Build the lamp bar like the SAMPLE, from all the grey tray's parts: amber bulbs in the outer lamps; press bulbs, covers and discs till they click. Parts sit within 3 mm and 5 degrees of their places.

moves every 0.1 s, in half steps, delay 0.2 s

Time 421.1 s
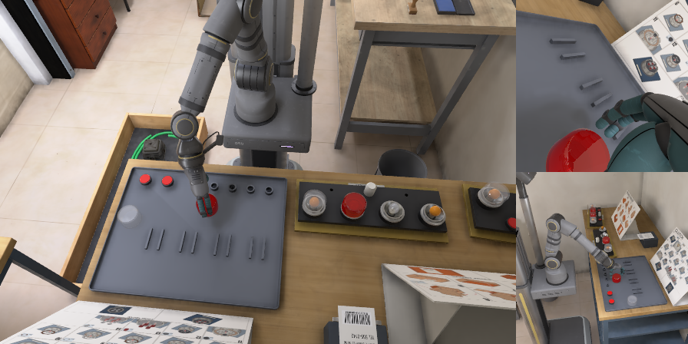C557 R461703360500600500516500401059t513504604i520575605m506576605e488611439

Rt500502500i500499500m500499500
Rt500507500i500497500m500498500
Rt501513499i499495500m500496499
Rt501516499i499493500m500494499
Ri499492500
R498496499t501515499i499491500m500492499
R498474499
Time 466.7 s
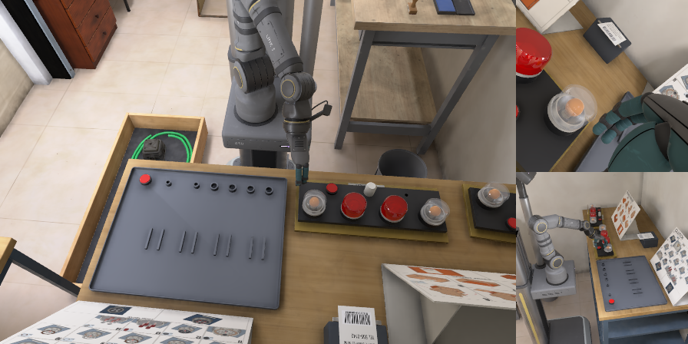C557 R520686371501600500496500400044t512511604i520567605m506567605e490610463

R346500515501544503500
R346500515499544502500e499508530
R346500515499544502500
R344500514499544502500
R345500512502544501500
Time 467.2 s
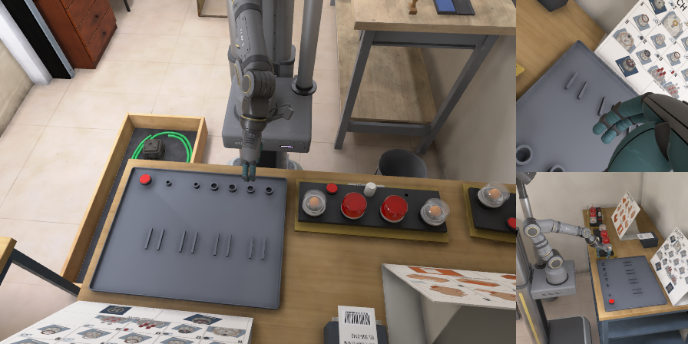C557 R491686374500600500468500405044t512511604i520567605m506567605e488612472

R345500512502542501500
R343500511502542501500
R342500513499542502500
R342500513499544502500
R344500514499544502500
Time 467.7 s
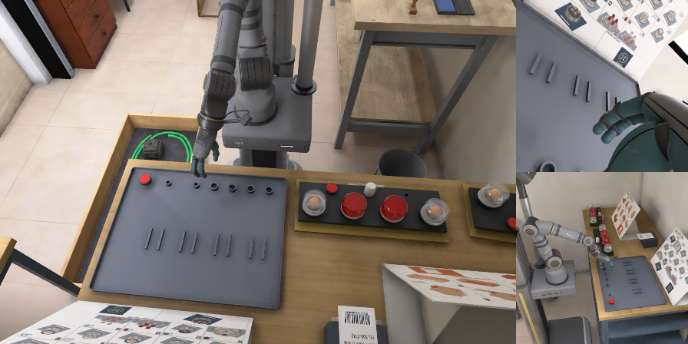C557 R462686376501600500443501418044t512511604i520567605m506567605e489612472

R344500514501544503500
R344502514501544503500
R347510511501542503500
R366540509499536502500
R389570506501530503500
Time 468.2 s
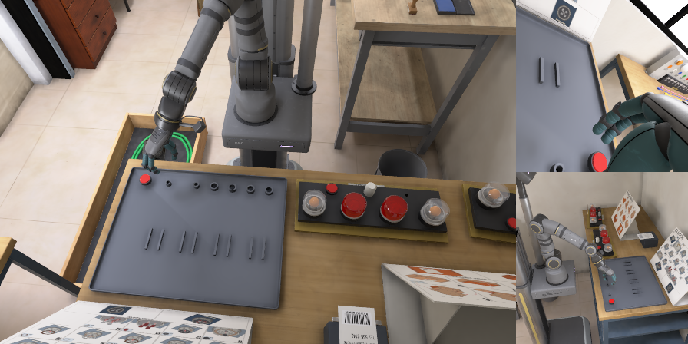C557 R432686380501600500422501438044t512511604i520567605m506567605e490609461

R428586504
R459584503501512503500
R482560501
R494534499
hold
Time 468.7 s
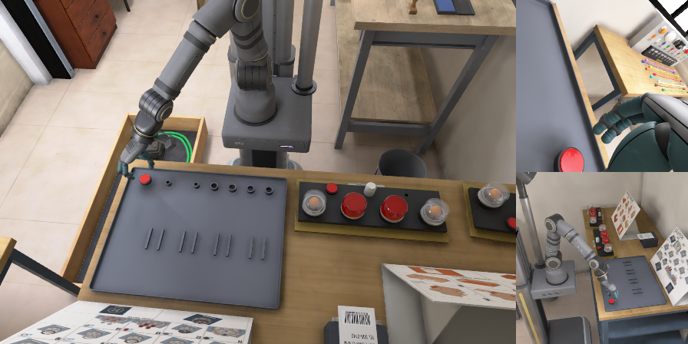C557 R415698381501600501413501451044t512511604i520567605m506567605e487610441

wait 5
R501500498
hold
hold
R501500498
hold
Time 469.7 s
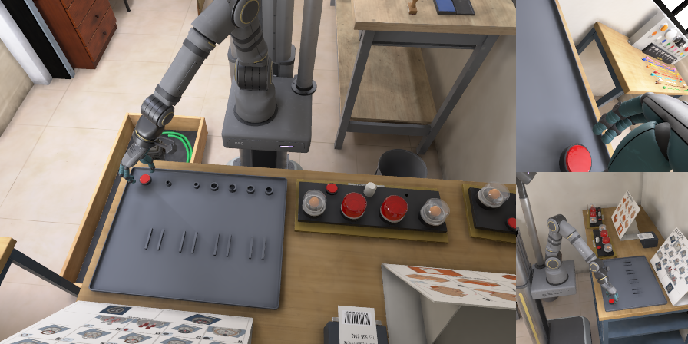C557 R415701381500600500412500452044t512511604i520567605m506567605e487611437

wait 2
R501508498
R501518498t500504500i500497500m500497500
R501528498t500506500i500495500m500495500
R500532500i500495500
Rt500505500i500495500m500495500
R499514502t500504500i500495500m500495500
